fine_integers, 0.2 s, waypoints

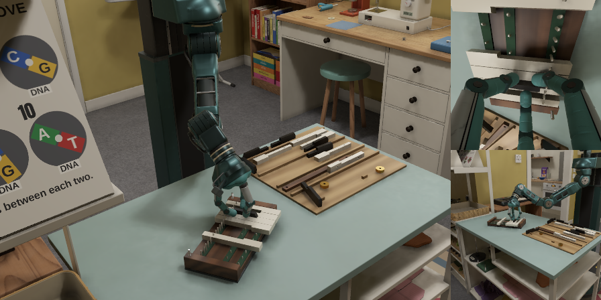R 591 -287 55, 10 13 -99, -100 0 -10, 23, tips 0 -20 152, 16 9 151, -17 10 153. Base. Camera 1479 -985 836, -71 53 -47, 62 78 -6
59115,-28722,5477,-21102,21071,331,2276,0,-2037,15239,1629,940,15135,-1720,993,15250,0,0,0

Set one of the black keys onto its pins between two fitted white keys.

59115,-28730,5874,-21101,21074,341,2676,0,-2061,15241,2129,1240,15335,-1714,974,15260,-3,0,-1
